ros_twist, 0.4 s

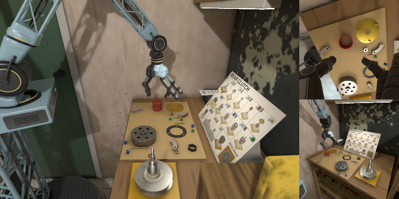R 692 2 137, 0 0 -100, 75 -66 0, 77, tips 0 -51 176, 30 124 157, 0 49 178, -30 118 163. Camera 329 -831 570, 31 83 -46, 93 -37 -4

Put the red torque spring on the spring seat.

twist: {linear: {x: 0.037, y: 0.080, z: -0.080}, angular: {x: 0.00, y: 0.00, z: 0.00}}
gripper: {position: 0.078}
thumb: {thumb_x: 0.000, thumb_y: 0.000, thumb_z: 0.000}
index: {index_x: 0.000, index_y: 0.000, index_z: 0.000}
middle: {middle_x: 0.000, middle_y: 0.000, middle_z: 0.000}
ring: {ring_x: 0.000, ring_y: 0.009, ring_z: -0.007}
